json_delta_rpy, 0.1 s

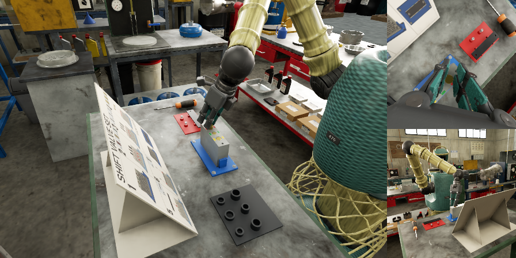R 663 -98 126, 23 -30 -93, -79 -61 0, 19. Camera 876 511 554, -21 -78 -59, -97 26 1

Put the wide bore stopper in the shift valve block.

{"arm": {"position": {"x": 0.1, "y": 0.0, "z": -0.3}, "grip": 0.39}}
